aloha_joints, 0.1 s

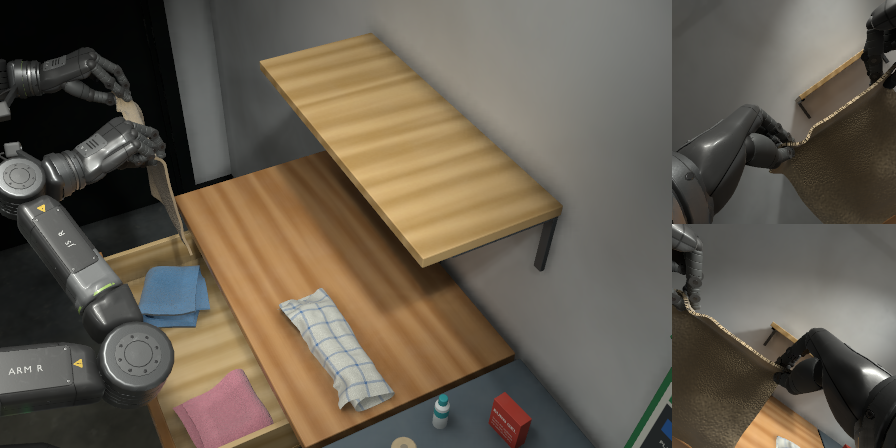R joints 81 9 -66 122 -2 -96 64, 507 75 1047, 72 18 -67, 65 17 74, 0, tips 15 36 125, 24 51 126, 7 51 126, -10 43 56, -22 42 51. L joints 45 82 -24 137 29 -41 64, 506 266 1048, 72 -18 -67, -65 15 -75, 0, tips 16 -37 125, 24 -51 126, 2 -48 126, -10 -43 56, -22 -42 51. Torso joints 189. Base. Camera 348 -911 1771, 32 66 -68, 89 -45 -1
[0.792, 1.435, -0.416, 2.385, 0.500, -0.721, 1.113, 0.00, 0.016, -0.037, 0.125, 0.024, -0.051, 0.126, 0.002, -0.048, 0.126, -0.010, -0.043, 0.056, -0.022, -0.042, 0.051, 1.416, 0.164, -1.158, 2.136, -0.029, -1.670, 1.116, 0.00, 0.015, 0.036, 0.125, 0.024, 0.051, 0.126, 0.007, 0.051, 0.126, -0.010, 0.043, 0.056, -0.022, 0.042, 0.051, 0.189, 0.000, 0.000, 0.000]

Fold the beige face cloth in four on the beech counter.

[0.805, 1.457, -0.410, 2.379, 0.541, -0.711, 1.100, 0.00, 0.017, -0.058, 0.118, 0.022, -0.041, 0.122, 0.005, -0.039, 0.120, -0.010, -0.042, 0.056, -0.021, -0.041, 0.051, 1.436, 0.154, -1.156, 2.128, -0.014, -1.680, 1.119, 0.00, 0.017, 0.057, 0.117, 0.021, 0.040, 0.121, 0.006, 0.041, 0.120, -0.011, 0.042, 0.056, -0.021, 0.042, 0.051, 0.189, 0.000, 0.000, 0.000]
